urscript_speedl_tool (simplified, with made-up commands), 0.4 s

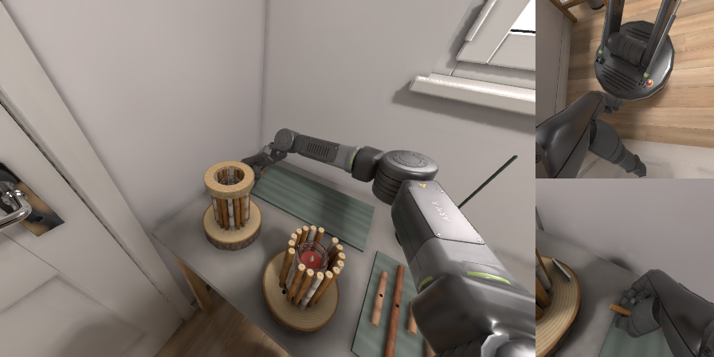R -44 465 499, -17 95 -28, -85 0 53, 10, tips 15 28 125, 15 62 126, 6 44 70, -10 40 63, -22 39 56. L -298 630 -65, -48 88 -4, -88 -48 2, 96, tips 15 12 123, 21 -106 124, 4 -106 125, -13 -107 122, -28 -104 102. Base. Head -24 32. Camera 1270, 5 65 76, 100 -7 0

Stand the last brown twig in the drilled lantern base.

right: speedl(in_tool([0.026, -0.001, 0.014, 0.00, 0.00, 0.00]), a=5)
right: rq_move(227)
right: set_thumb([0.000, 0.000, 0.000])
right: set_index([0.000, 0.000, 0.000])
right: set_middle([0.000, 0.000, 0.000])
right: set_ring([0.000, 0.000, 0.000])
right: set_little([0.000, 0.000, 0.000])
left: speedl(in_tool([0.000, 0.000, 0.000, 0.00, 0.00, 0.00]), a=5)
left: rq_move(0)
left: set_thumb([0.000, 0.000, 0.000])
left: set_index([0.000, 0.000, 0.000])
left: set_middle([0.000, 0.000, 0.000])
left: set_ring([0.000, 0.000, 0.000])
left: set_little([0.000, 0.000, 0.000])
set_base([0.000, 0.000, 0.000])
set_head([0.00, 0.00])
